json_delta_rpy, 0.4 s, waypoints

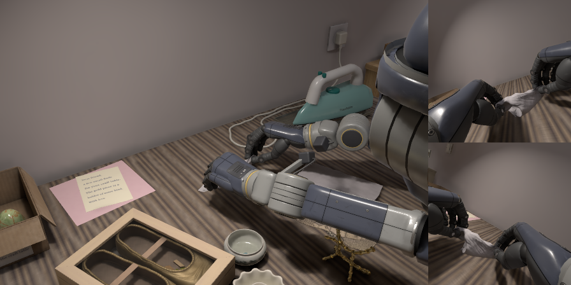R 551 -41 45, 43 43 -80, 83 17 53, 0, tips 17 44 122, 21 59 125, 4 60 124, -12 55 121, -28 57 109. L 528 68 43, 56 -21 -80, -83 -17 -53, 0, tips 16 -46 122, 21 -60 125, 4 -59 125, -12 -55 122, -28 -57 109. Camera -19 550 572, 67 -55 -51, -64 -77 -2

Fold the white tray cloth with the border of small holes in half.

{"right": {"position": {"x": 32.8, "y": 11.3, "z": 38.4}, "rotation": {"roll": -0.5, "pitch": 0.5, "yaw": 0.1}, "thumb": {"thumb_x": 0.8, "thumb_y": 9.7, "thumb_z": -3.7}, "index": {"index_x": -0.5, "index_y": -9.8, "index_z": -3.5}, "middle": {"middle_x": -0.3, "middle_y": -2.9, "middle_z": -1.5}, "ring": {"ring_x": 0.0, "ring_y": -0.1, "ring_z": 0.0}, "little": {"little_x": 0.1, "little_y": 0.0, "little_z": 0.0}}, "left": {"position": {"x": 32.7, "y": 12.3, "z": 38.7}, "rotation": {"roll": -0.1, "pitch": 0.6, "yaw": 0.0}, "thumb": {"thumb_x": 0.9, "thumb_y": -9.5, "thumb_z": -4.1}, "index": {"index_x": -0.7, "index_y": 9.4, "index_z": -3.2}, "middle": {"middle_x": -0.1, "middle_y": 3.5, "middle_z": -1.6}, "ring": {"ring_x": 0.0, "ring_y": -0.4, "ring_z": 0.0}, "little": {"little_x": 0.1, "little_y": -0.3, "little_z": 0.0}}}
